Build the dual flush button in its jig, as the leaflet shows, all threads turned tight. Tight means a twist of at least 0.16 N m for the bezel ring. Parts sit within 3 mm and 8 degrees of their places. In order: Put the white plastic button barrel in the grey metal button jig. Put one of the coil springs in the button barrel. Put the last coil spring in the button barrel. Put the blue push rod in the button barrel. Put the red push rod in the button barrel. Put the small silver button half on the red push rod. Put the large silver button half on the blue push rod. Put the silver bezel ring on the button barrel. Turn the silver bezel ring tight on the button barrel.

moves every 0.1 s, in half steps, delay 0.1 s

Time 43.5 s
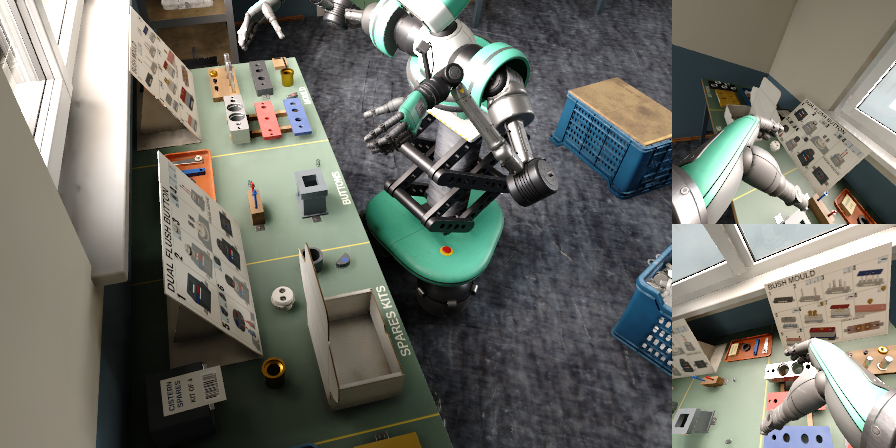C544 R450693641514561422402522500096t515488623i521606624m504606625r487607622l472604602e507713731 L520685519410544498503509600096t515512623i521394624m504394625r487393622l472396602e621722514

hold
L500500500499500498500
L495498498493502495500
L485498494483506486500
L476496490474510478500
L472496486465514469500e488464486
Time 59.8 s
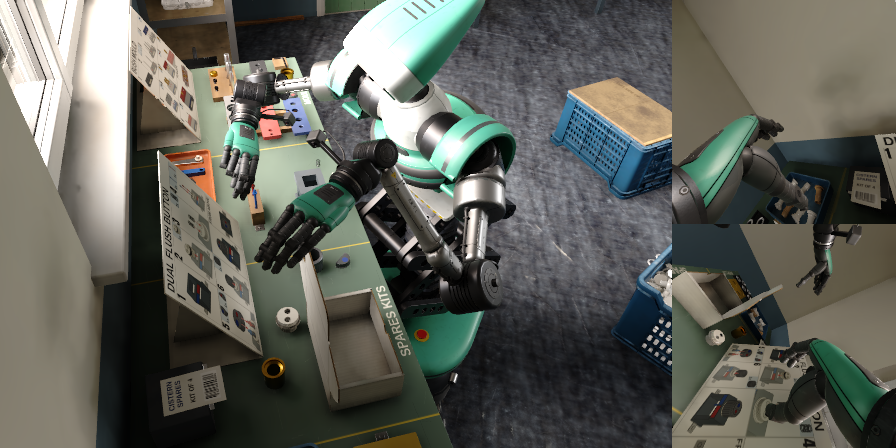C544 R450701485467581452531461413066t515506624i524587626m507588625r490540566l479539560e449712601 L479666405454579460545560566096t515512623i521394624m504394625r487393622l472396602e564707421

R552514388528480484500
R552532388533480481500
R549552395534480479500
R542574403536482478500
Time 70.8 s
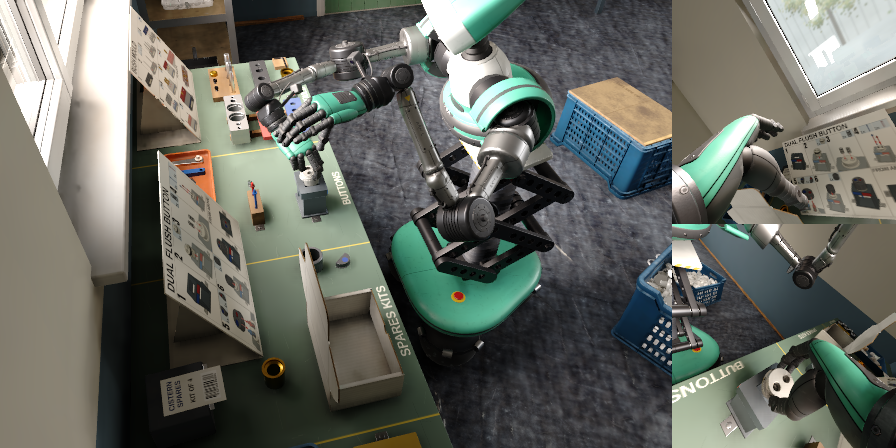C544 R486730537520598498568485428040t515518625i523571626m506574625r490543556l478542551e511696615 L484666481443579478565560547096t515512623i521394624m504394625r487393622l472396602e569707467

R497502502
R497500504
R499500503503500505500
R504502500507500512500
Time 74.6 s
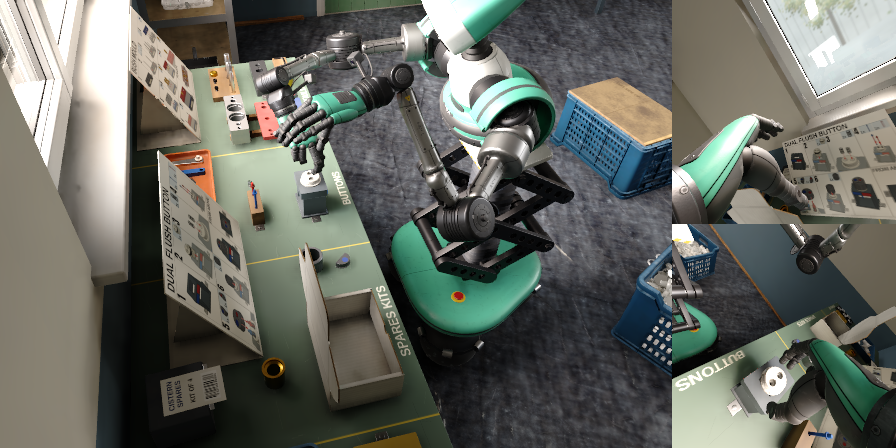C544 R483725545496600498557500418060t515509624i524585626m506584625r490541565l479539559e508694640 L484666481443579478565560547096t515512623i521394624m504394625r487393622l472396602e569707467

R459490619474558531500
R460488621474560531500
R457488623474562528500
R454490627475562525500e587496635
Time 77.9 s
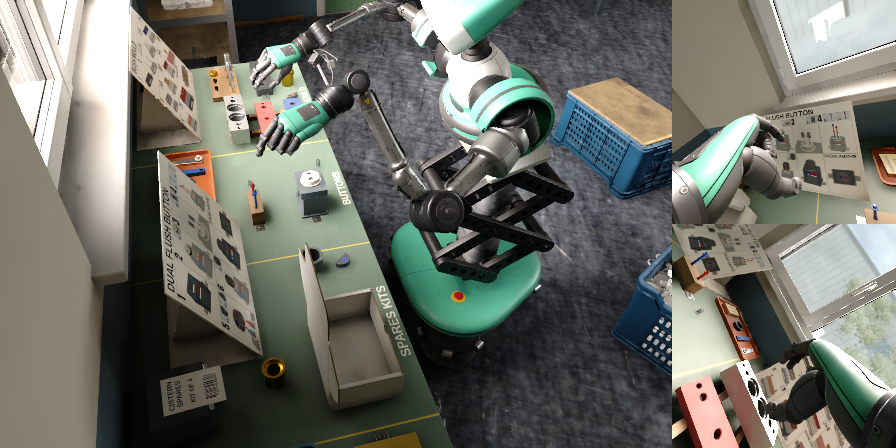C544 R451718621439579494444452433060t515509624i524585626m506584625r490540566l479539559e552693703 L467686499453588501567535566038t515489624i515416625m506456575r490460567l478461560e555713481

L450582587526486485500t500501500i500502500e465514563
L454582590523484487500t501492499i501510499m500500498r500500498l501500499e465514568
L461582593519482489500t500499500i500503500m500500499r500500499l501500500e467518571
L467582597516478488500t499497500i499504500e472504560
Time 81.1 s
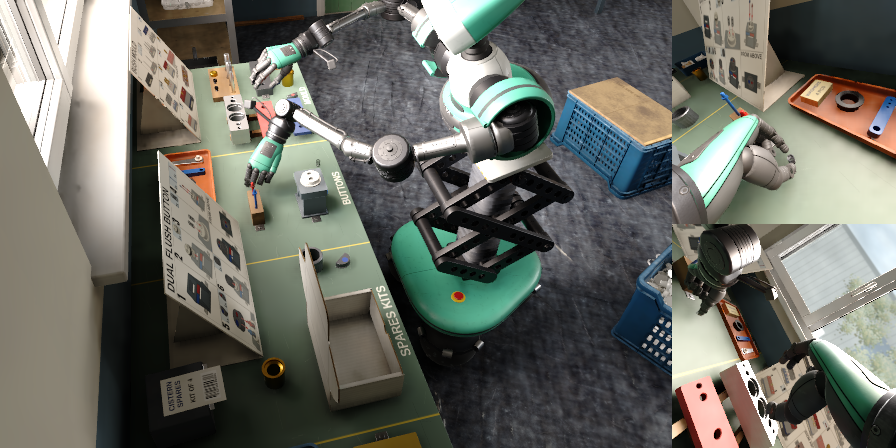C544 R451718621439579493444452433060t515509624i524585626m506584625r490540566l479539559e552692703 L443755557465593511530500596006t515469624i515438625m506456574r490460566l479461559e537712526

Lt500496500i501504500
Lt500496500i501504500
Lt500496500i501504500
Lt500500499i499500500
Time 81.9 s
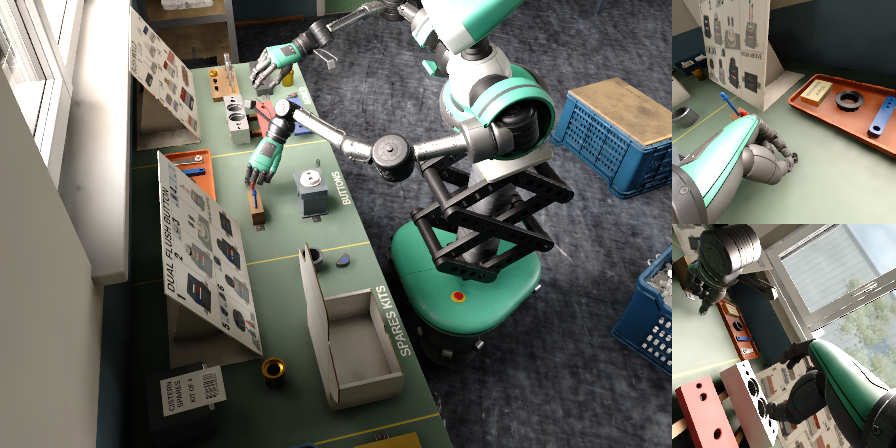C544 R451718621439579493444452433060t515509624i524585626m506584625r490540566l479539559e552692703 L443755557465593511530500596000t516460623i517446624m506456572r490460564l479461558e537712525

Lt499500501i499500501m500500503r500500502l500500502
L503484501i500501501m500500503l500500503
L504466500501500502500t500499501i500502501e492478486
L503468501t500497500i500504500
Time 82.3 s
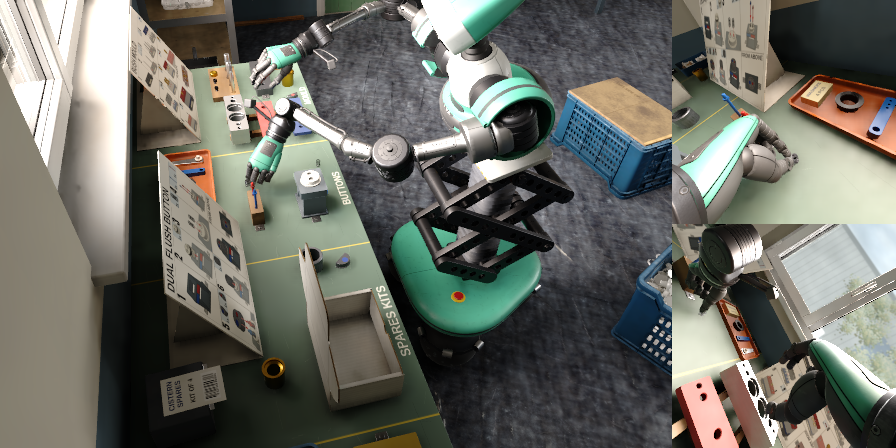C544 R451718621439579493444452433060t515509624i524585626m506584625r490540566l479539559e552692703 L444752558464593511530500596000t515460624i516446626m506456574r490460566l479461559e536711524

Lt501496499i501505499
Lt501491497i502510496m500500497r500499498l500500498
L500498500t501488496i502512495r500500498l501500498
L508490498t501493497i501507497
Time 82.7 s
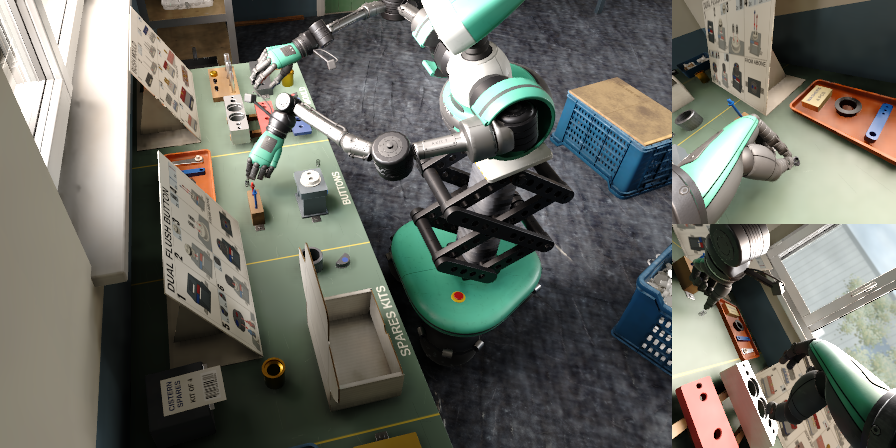C544 R451718621439579493444452433060t515509624i524585626m506584625r490540566l479539559e552692703 L444750558464593511530500596000t515459624i517449625m506456572r490459565l478461559e536709524

L519480496t500505500i499494500m500500501r500501500l501500500e499486473
L519482496t500517500i499483500m500500503r500500502l500500502e498482476
Lt500518500i499481500
L502498499i499486500
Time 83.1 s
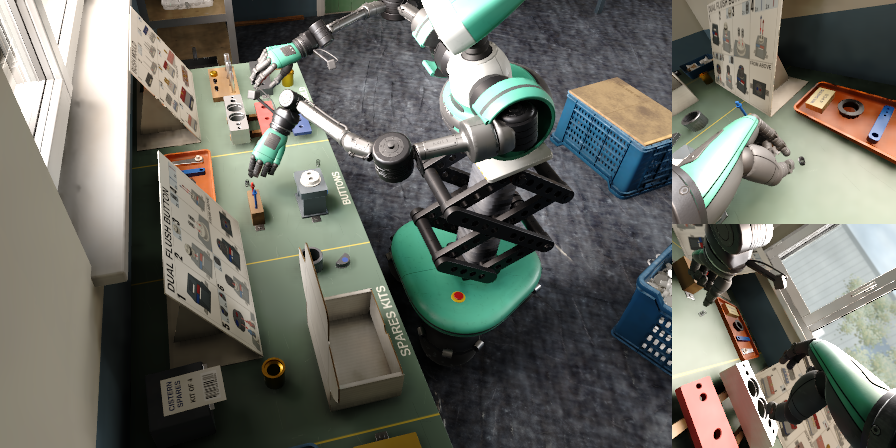C544 R451718621439579493444452433060t515509624i524585626m506584625r490540566l479539559e552692703 L446748557464593511530500596011t515471624i516435625m506456574r490460566l479461559e536707520

hold
hold
hold
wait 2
L489510501e495492512
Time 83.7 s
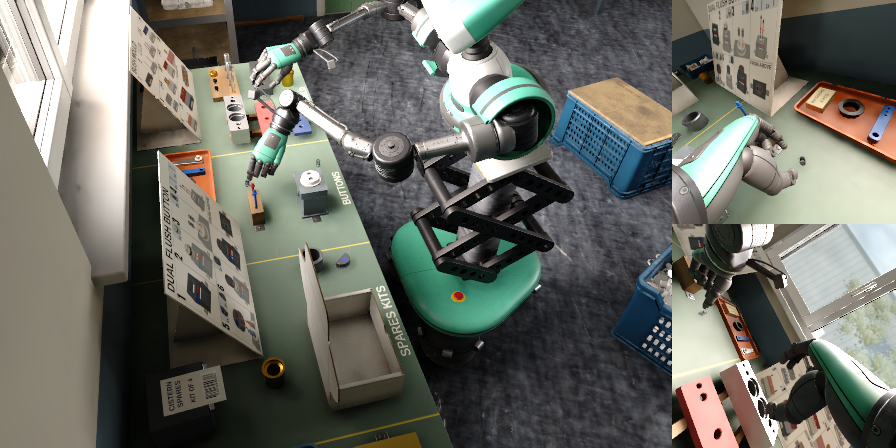C544 R451718621439579493444452433060t515509624i524585626m506584625r490540566l479539559e552692703 L446748557464593511530500596020t515477624i515429625m506456574r490460566l479461560e536707520

L479520503t500496500i500503500e492486523
L477524504e494488526
L484524504i500503500e497494523
L490522503t500500501i500501500e498496517
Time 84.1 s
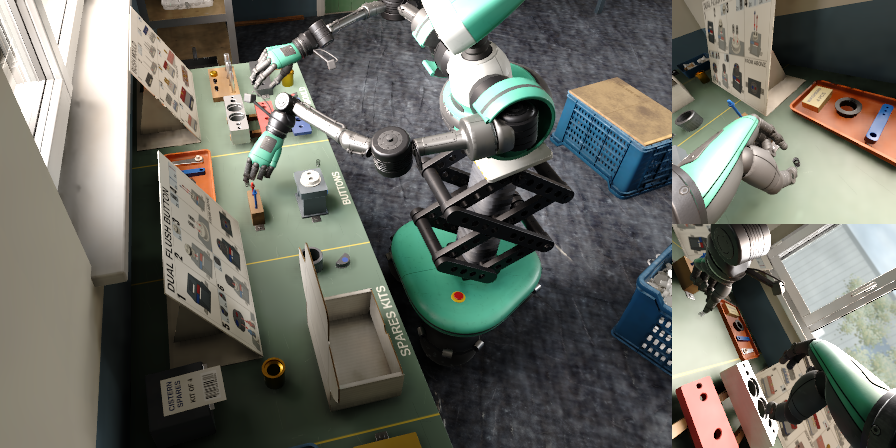C544 R451718621439579493444452433060t515509624i524585626m506584625r490540566l479539559e552692703 L443751557464593511530500596016t515475624i515431625m506456574r490460566l479461560e535705523

L492520502t500497500i500503500m500500499r500500499l500500499e499498514
L496512500t500500501i499501500m499500500r499500500l501500500e496498509
Lt500498500i500501500m499500500l501500500
Lt500494499i500505499m500500499r500500499l500500499
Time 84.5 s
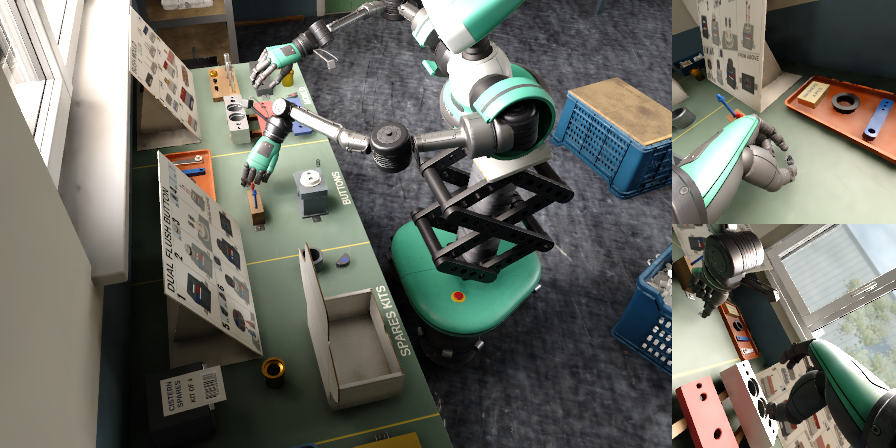C544 R451718621439579493444452433060t515509624i524585626m506584625r490540566l479539559e552692703 L441755558464593511530500596013t515473625i515433625m506456574r490460566l479461559e535704526

Lt500498499i500501500m500500501r500500501l499500500
Lt500495499i500504499m500500499r500500499l500500499
Lt500502501i500498501m500500501r500500501l500500501
Lt500498501i500502501
Lt500498501i500502501
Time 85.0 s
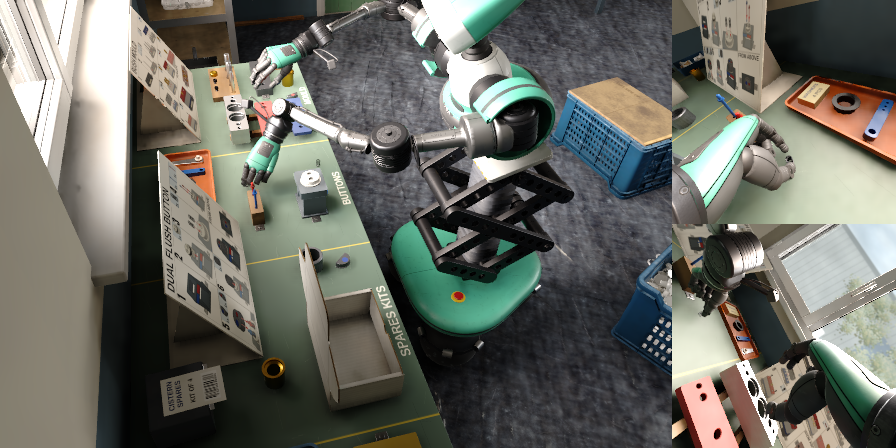C544 R451718621439579493444452433060t515509624i524585626m506584625r490540566l479539559e552692703 L441755558464593511530500596008t515469624i516436625m506457573r490460565l478461559e535704526

Lt500495500i500505500
Lt500494500i500506500
Lt500494500i501506500
Lt500495500i501506500
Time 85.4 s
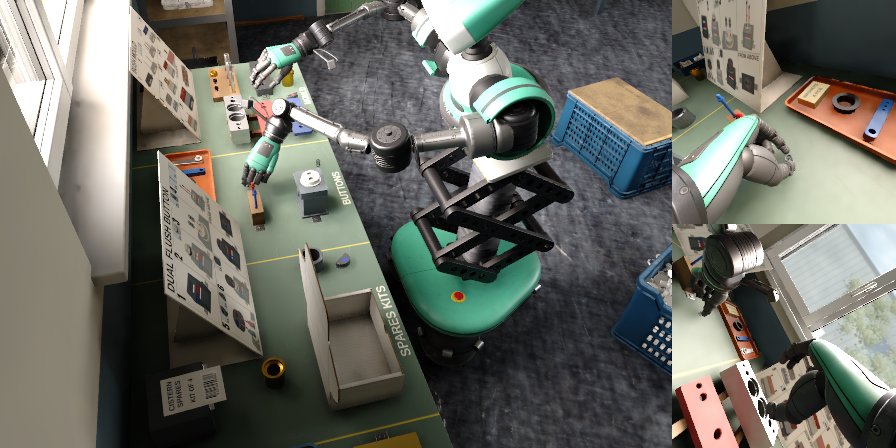C544 R451718621439579493444452433060t515509624i524585626m506584625r490540566l479539559e552692703 L441755558464593511530500596002t515465625i516440626m506457574r490460566l478461560e535704526

Lt500496498i501505498
L500500500t500492497i501509497m500500498r500500498l501500498
Lt501488495i502513495m500500497r500500497
Li502511496m500500497l501499497
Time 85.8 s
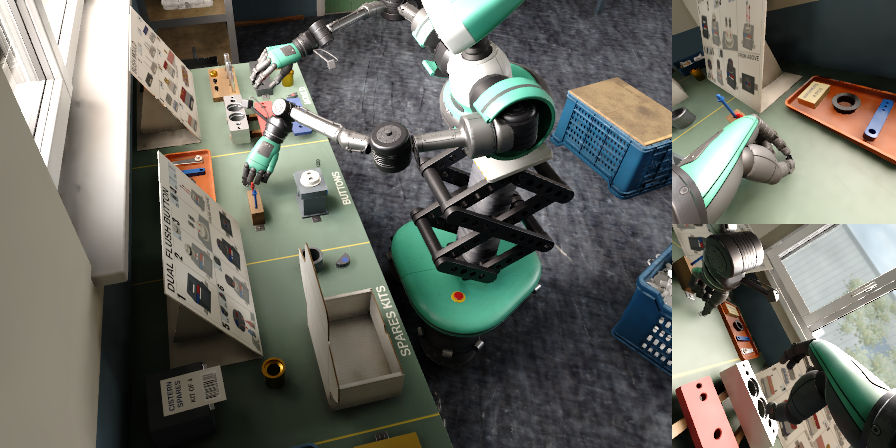C544 R451718621439579493444452433060t515509624i524585626m506584625r490540566l479539559e552692703 L441755558464593511530500596000t515464625i516442626m506456574r490460566l478461559e535704526

Lt502487496i502512496m500500497r500500497
Lt502488496m500500497r500500497l501500497
L500490500m500500497r500500497l500500498
L500472500
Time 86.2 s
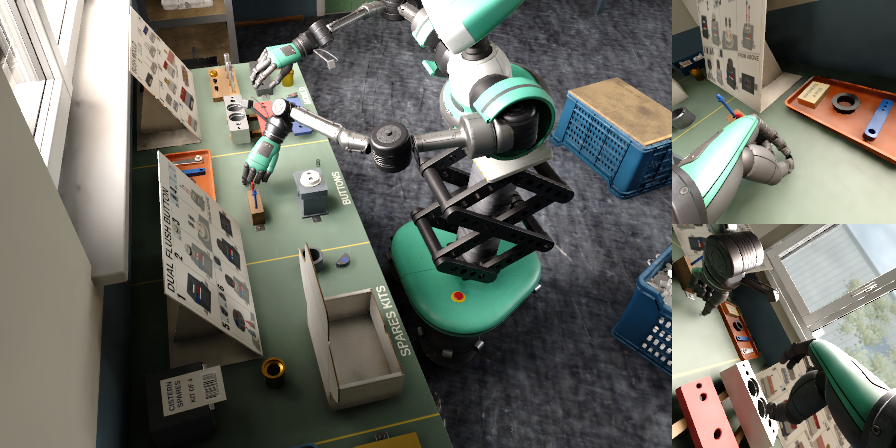C544 R451718621439579493444452433060t515509624i524585626m506584625r490540566l479539559e552692703 L441755558464593511530500596000t515463624i517443626m506456570r490460562l479460556e535704526

L515452494498504501500t501492498m500500497r500500497l500500498
L538438486497516502500t501492497m500500497l500499498
L563434474494528506500t501491497m500500497r500499497l500499498
L582436463492538507500m500500497l500499498
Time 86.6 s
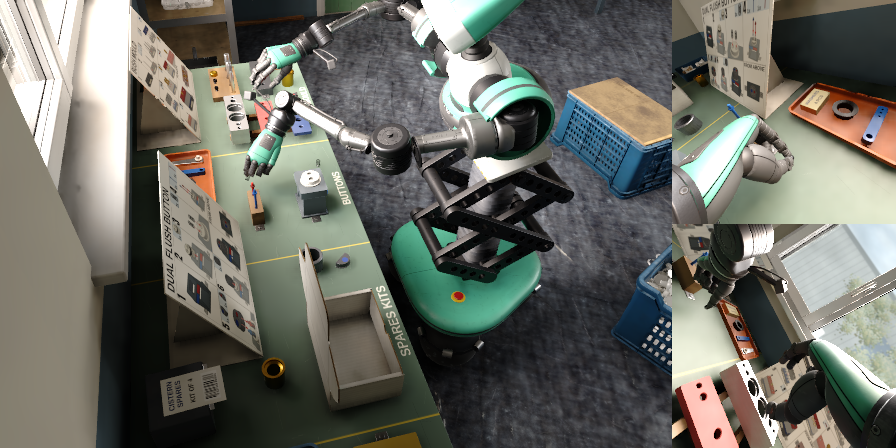C544 R451718621439579493444452433060t515509624i524585626m506584625r490540566l479539559e552692703 L444747557464593511534501594000t515460623i517448624m506456566r490460559l479460553e535702519

L595438461494542506500e548480361
L598436459497544502500m500499498r500499499l500499499e559474368
L599436460499546498500e570474380
L598436459502548495500e579478391
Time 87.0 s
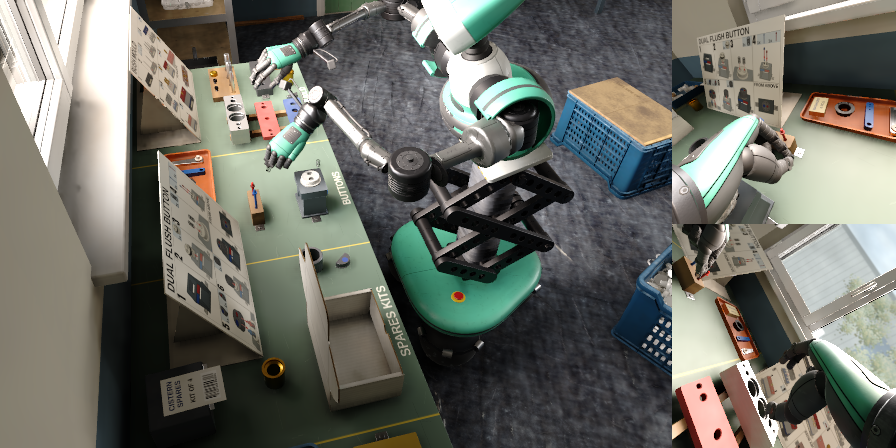C544 R451718621439579493444452433060t515509624i524585626m506584625r490540566l479539559e552692703 L462734549464591518558507581000t515460623i517448624m506456563r490459557l478459552e543698491

L592442460504548491500r499499499e584478405
L587460463503544489500
L565490473504534491500
L533524486502518495500
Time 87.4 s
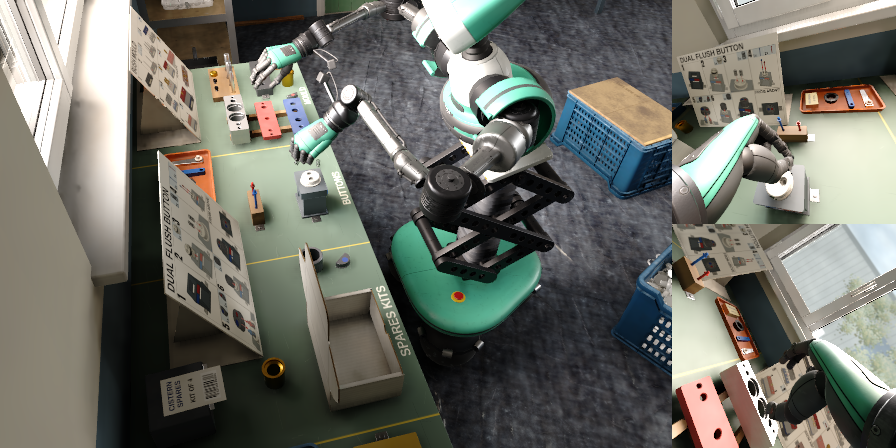C544 R451718621439579493444452433060t515509624i524585626m506584625r490540566l479539559e552692703 L481723542476593529580503559000t515460623i517448624m506455563r490458556l478458551e560695472

L509534495
L500522500499502498500
hold
hold
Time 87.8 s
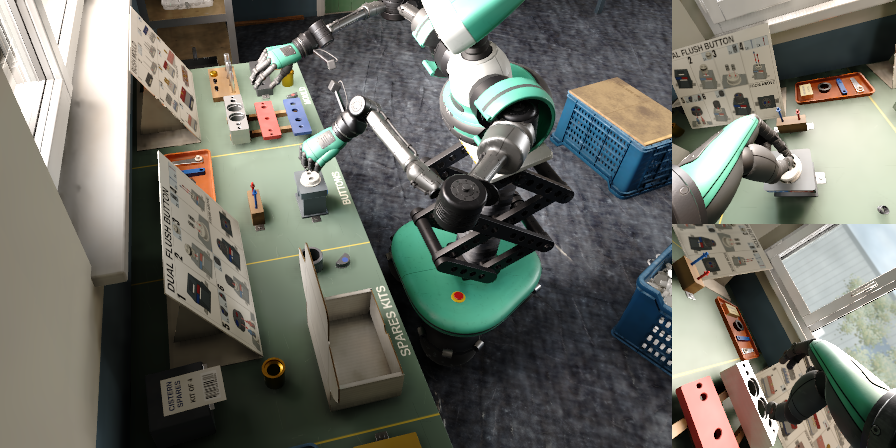C544 R451718621439579493444452433060t515509624i524585626m506584625r490540566l479539559e552692703 L485728540481593531585500552000t515460623i517448624m506455563r490458556l478458551e565697468

hold
hold
L497498499506500490500
L496498497511500478500
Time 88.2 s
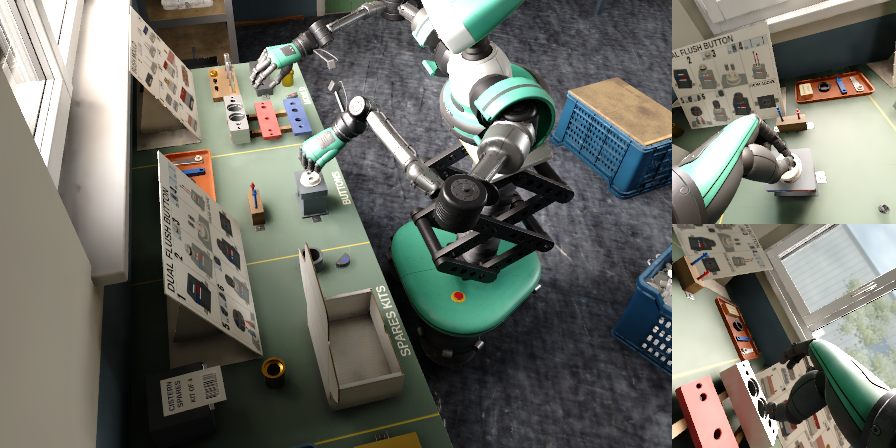C544 R451718621439579493444452433060t515509624i524585626m506584625r490540566l479539559e552692703 L485728540483593532585498552000t515460623i517448624m506455563r490458556l478458551e565697468

L495498498513500470500
L495500498514500467500
L496498497515500469500
L497498499512500473500e485492511
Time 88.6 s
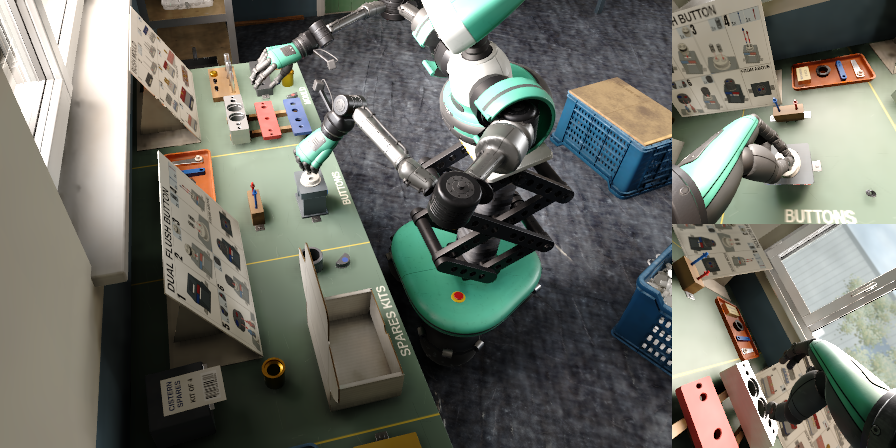C544 R451718621439579493444452433060t515509624i524585626m506584625r490540566l479539559e552692703 L485728540501592540583477552000t515460623i517448624m506455563r490458556l478458551e562696470

L497498499511500478500
L497500499507500484500
L499500498504500491500
hold
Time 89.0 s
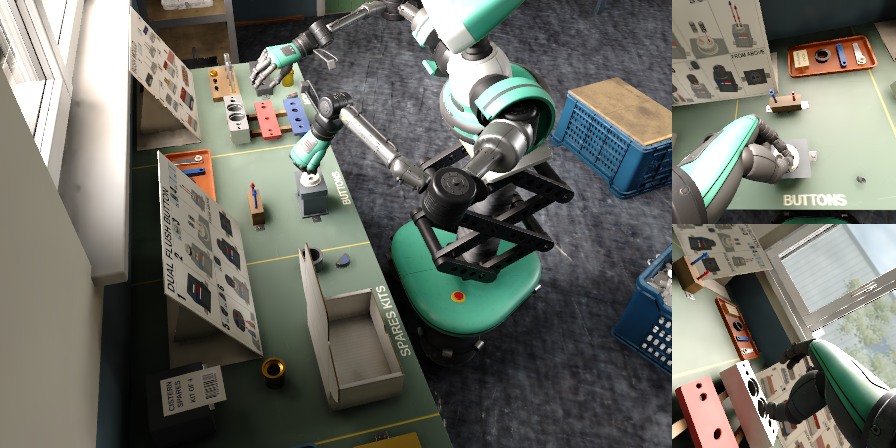C544 R451718621439579493444452433060t515509624i524585626m506584625r490540566l479539559e552692703 L485728540513588546578462550000t515460623i517448624m506455563r490458556l478458551e559695472

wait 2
L502500499
L502502499
L502506499
L500508500t502490497r500499500
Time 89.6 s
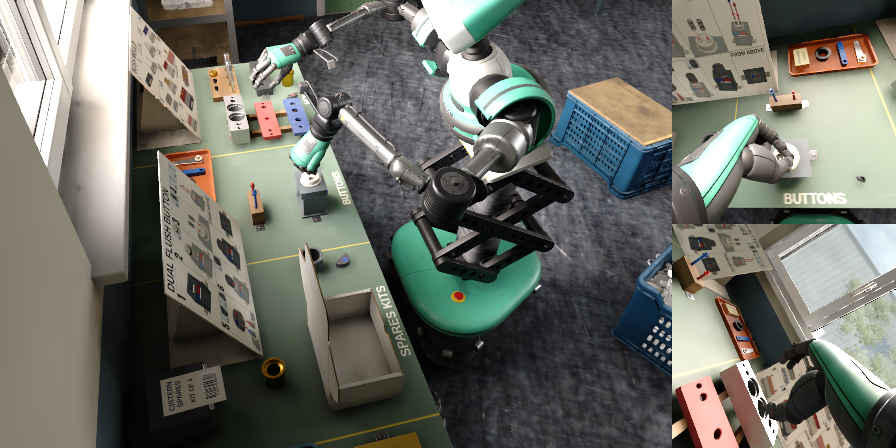C544 R451718621439579493444452433060t515509624i524585626m506584625r490540566l479539559e552692703 L485728539514588546578462550000t515460623i517448624m506455563r490458556l478458551e559695472

L500508500
L500508500
L502508499
L502510499
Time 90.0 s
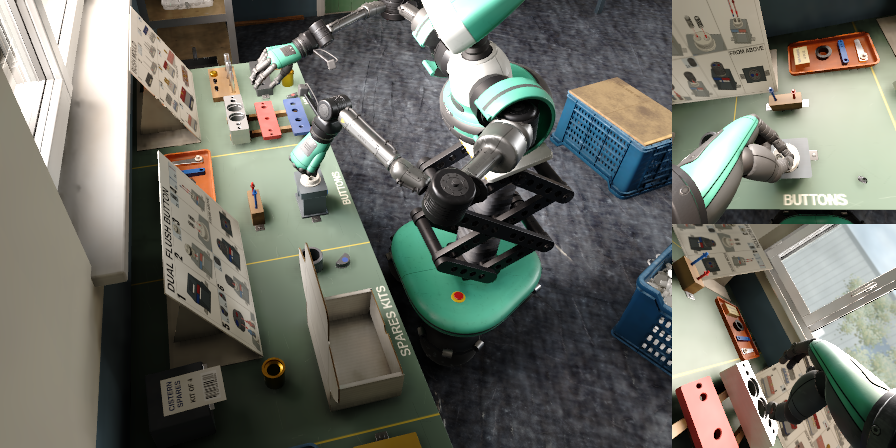C544 R451718621439579493444452433060t515509624i524585626m506584625r490540566l479539559e552692703 L485730539514588546578462550000t516459624i517448624m506455563r490457556l478458551e559696472

L500510500
L500510500
L500506500
hold
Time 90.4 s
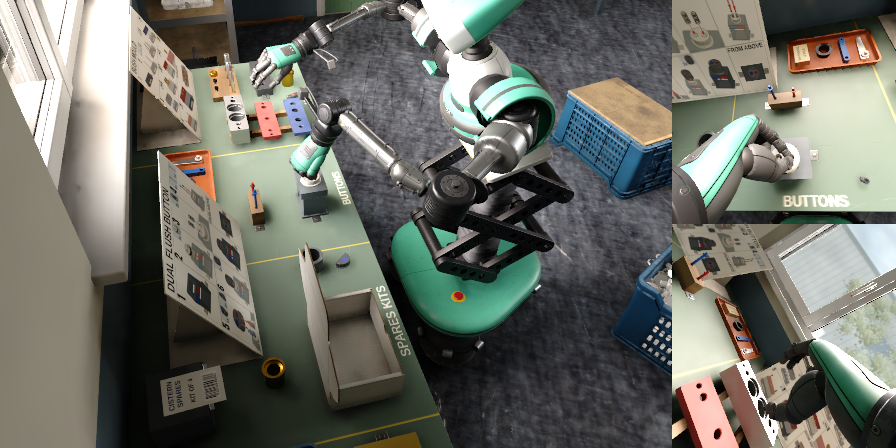C544 R451718621439579493444452433060t515509624i524585626m506584625r490540566l479539559e552692703 L485732539514588546578462550000t516459624i517448624m506455563r490457556l478458551e560697472

L500500500
hold
hold
hold
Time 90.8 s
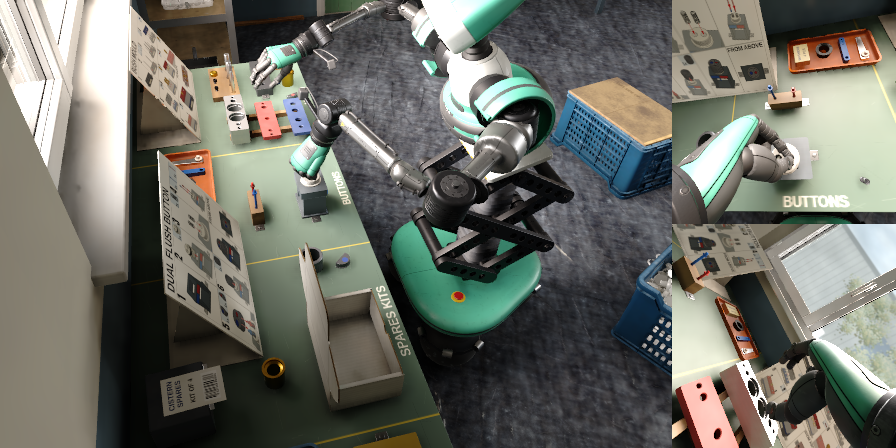C544 R451718621439579493444452433060t515509624i524585626m506584625r490540566l479539559e552692703 L485732539514588546578462550000t516459624i517448624m506455563r490457556l478458551e560697472

hold
hold
Lt501493498i500504499
Lt500498499i500501499
